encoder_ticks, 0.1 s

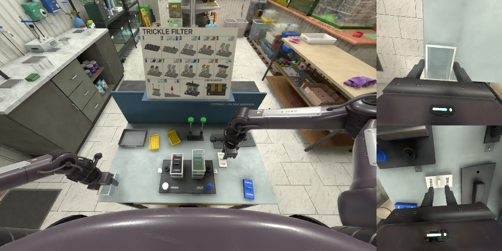R joints 93 41 -124 104 -58 -6 61, 426 -199 85, 0 0 -100, 100 -1 0, 28. L joints 86 88 -130 112 -48 -15 -72, 287 409 37, 0 0 -100, -1 -100 0, 74. Torso joints 872. Base. Head 0 52. Camera 130 1 725, 61 0 -79, 0 -100 0
3105,2520,632,3236,1390,1984,2746,28,3024,3045,574,3323,1500,1874,1226,74,872,0,0,2048,2048,2641

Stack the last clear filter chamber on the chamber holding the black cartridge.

3105,2520,632,3236,1390,1984,2746,28,3024,3045,574,3323,1500,1874,1226,55,872,0,0,2048,2047,2641
